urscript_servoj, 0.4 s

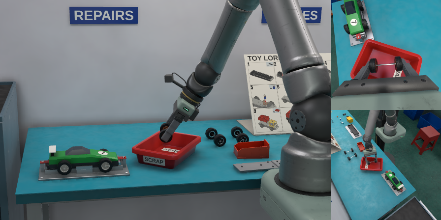R joints 72 26 4 124 67 27 63, 311 -410 81, 53 -11 -84, -20 -98 0, 81. Torso joints 484. Base. Camera 602 1069 562, -18 -95 -26, -98 19 2
servoj([1.2515, 0.4526, 0.0685, 2.1565, 1.1726, 0.4774, 1.0991])
rq_move(67)
set_torso([0.484])
set_base([0.000, 0.000, 0.0000])

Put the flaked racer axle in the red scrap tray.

servoj([1.3137, 0.5442, 0.1513, 2.1639, 1.3150, 0.4036, 0.9222])
rq_move(70)
